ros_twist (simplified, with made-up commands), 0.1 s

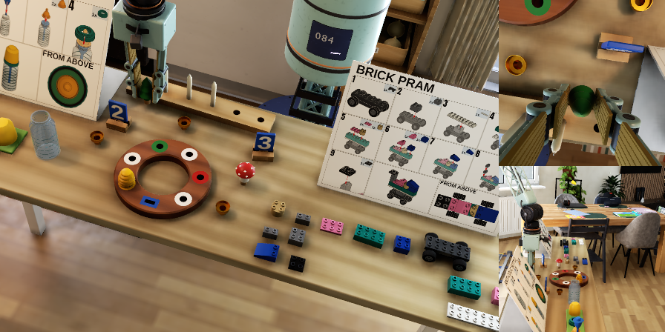R 648 -379 66, 0 0 -100, 0 -100 0, 38. Camera 1690 69 1123, -64 -10 -76, -27 96 10

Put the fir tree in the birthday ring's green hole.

twist: {linear: {x: 0.162, y: 0.102, z: 0.056}, angular: {x: 0.00, y: 0.00, z: 0.00}}
gripper: {position: 0.034}
